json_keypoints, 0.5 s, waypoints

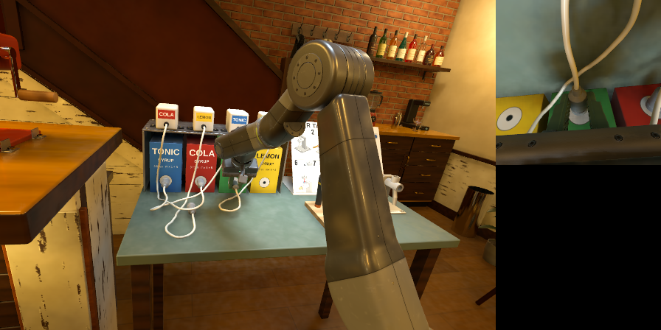R 712 34 50, 49 -7 -87, 15 99 0, 23. Base. Camera -80 311 411, 88 -35 -32, -33 -94 11
{"arm": {"points": [652.8, 42.7, 154.0, 708.6, 12.6, 49.8, 714.9, 55.2, 49.8]}, "base": [0.0, 0.0, 0.000]}

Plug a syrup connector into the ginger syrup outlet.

{"arm": {"points": [665.8, 40.7, 154.9, 723.1, 21.9, 50.7, 726.1, 42.0, 50.7]}, "base": [-0.1, 0.0, 0.000]}
